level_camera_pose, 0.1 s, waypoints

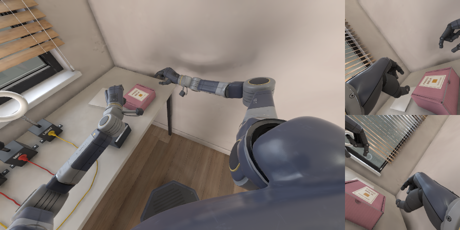R -87 450 603, -75 57 32, -53 -82 23, 18, tips 15 24 124, 15 70 126, 7 44 74, -10 40 66, -22 39 59. L -255 425 447, -16 70 70, 16 72 -68, 23, tips 15 -20 125, 15 -73 125, 6 -44 74, -10 -40 66, -22 -39 60. Base. Camera 605, 0 80 60, 100 0 0
R478612401425557532447418523018t500500500i500500500m500500500r500500500l500500500 L436606362484570570516572432023t500500500i500500500m500500500r500500500l500500500 B500500500

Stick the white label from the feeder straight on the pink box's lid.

done
